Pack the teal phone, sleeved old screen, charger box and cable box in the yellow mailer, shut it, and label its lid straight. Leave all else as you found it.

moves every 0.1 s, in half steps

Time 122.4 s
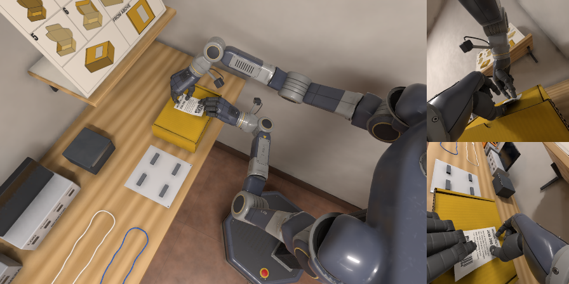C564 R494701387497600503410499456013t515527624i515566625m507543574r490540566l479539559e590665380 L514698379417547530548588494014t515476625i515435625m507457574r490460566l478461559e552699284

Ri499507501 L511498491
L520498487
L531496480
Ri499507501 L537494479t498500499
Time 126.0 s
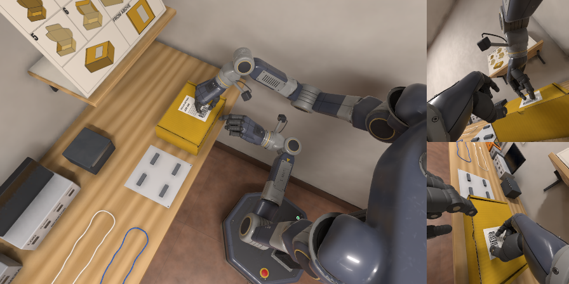C564 R516701376498600503408499461014t515527624i515567625m507543574r490540566l479539559e609682382 L533690357417547530548588494025t515481624i515425625m507457574r490460566l479461559e559707268

R500514498
hold
R502500498
R502486498
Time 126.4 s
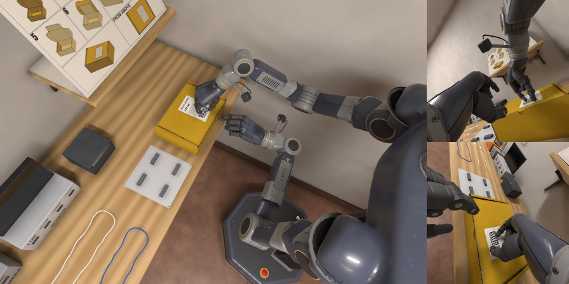C564 R516701376498600503408499461013t515527624i515567625m507543574r490540566l479539559e610683382 L533690357417547530548588494025t515481624i515425625m507457574r490460566l479461559e558706268

R502480498
hold
hold
hold
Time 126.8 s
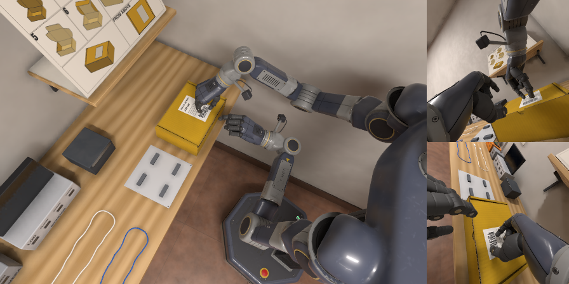C564 R517699376498600503408499460013t515527624i515567625m507543574r490540566l479539559e609682382 L533690357417547530548588494025t515481624i515425625m507457574r490460566l479461559e559707268

R500498498
hold
hold
R500498498 L503500496
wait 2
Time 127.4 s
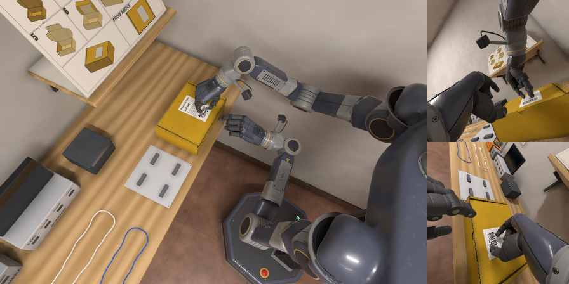C564 R516699376498600503408500460013t515527624i515567625m507543574r490540566l479539559e609682382 L533691356417547530548588494025t515481624i515425625m507457574r490460566l479461559e559707268

hold
R500480498t500497500i500503500 L523488491495498495500t500508500i500492500
R500458498t500496500i500504500 L545478484489498488500t500504500i500496500
R502434498502500502500t501488500i500512500 L551474481488496484500t500511500i500489500
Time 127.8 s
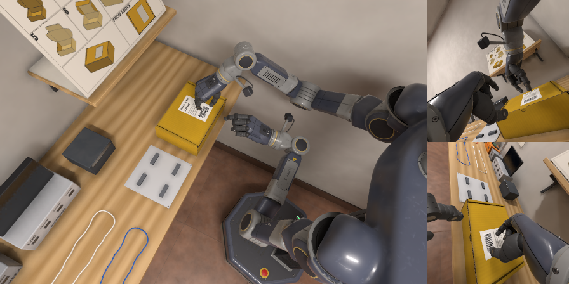C564 R516693376498600503408499461019t515523624i515570625m507543574r490540566l479539559e608680383 L539688354420553527553584490033t515486624i515420625m507457574r490460566l479461559e559706270

R503418496504500503500t501497500i500503500 L545478482490496486500t500516500i500484500
R501410496504500503500t500491500i500508500 L528486488493498491500t500522500i500481500
R500414498504500503500t500497500i500502500e479452519 Lt500519498i500483498
R500436498504500503500t500489500i500511500e488462516
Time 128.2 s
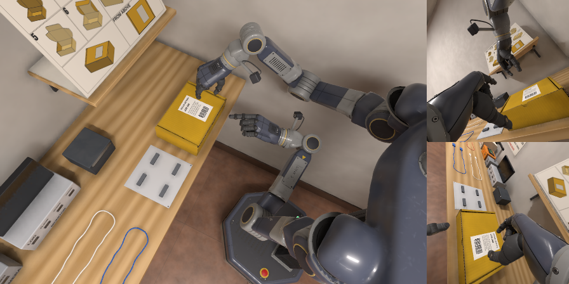C564 R516674376495600506408498461031t515515625i515578626m506543574r490540566l479539559e603671387 L544686352423559523558581487068t515510624i515397625m507457574r490460566l479461559e560705275

R500458498t500484500i500517500 L500500498t500504499
R502478498t500478500i500520500
Rt500480498i500518498
Ri500511498
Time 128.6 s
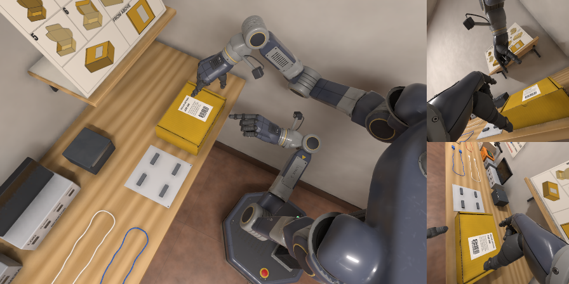C564 R516671376495600506408498461067t515491624i515603625m506543574r490540566l479539559e602667388 L544686352423559523558581487070t515513623i515397625m507457574r490460566l479461559e560705275

hold
hold
hold
hold
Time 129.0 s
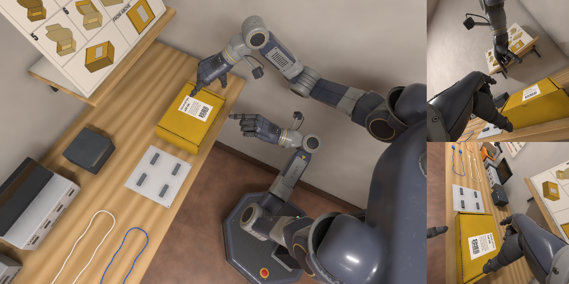C564 R516671376495600506408498461072t515488623i515606623m506543574r490540566l479539559e602667388 L544686352423559523558581487070t515512623i515397625m507457574r490460566l479461559e560705275

hold
hold
hold
hold
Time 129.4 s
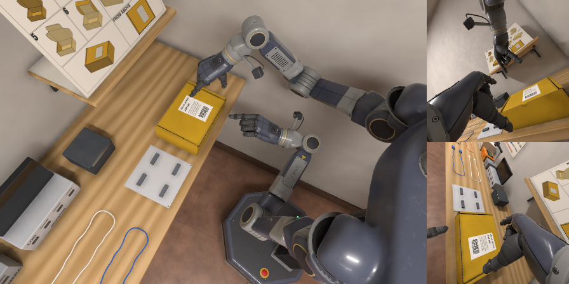C564 R516671376495600506408498461072t515488623i515606623m506543574r490540566l479539559e602667388 L544686352423559523558581487070t515512623i515397625m507457574r490460566l479461559e560705275

hold
hold
hold
hold
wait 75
done
